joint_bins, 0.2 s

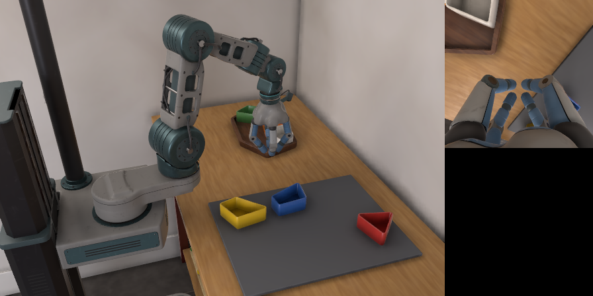R joints -7 -15 5 121 2 53 122, 525 131 102, 3 -1 -100, -20 -98 0, 21, tips 0 -20 157, 20 0 158, 0 20 157, -20 0 157. Torso joints 533. Base. Camera 108 -991 834, 20 83 -52, 97 -25 -4

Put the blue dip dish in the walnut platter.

148 131 117 145 130 122 118 33 128 128 128 128 128 128 128 128 128 128 128 128 128 128 128 128
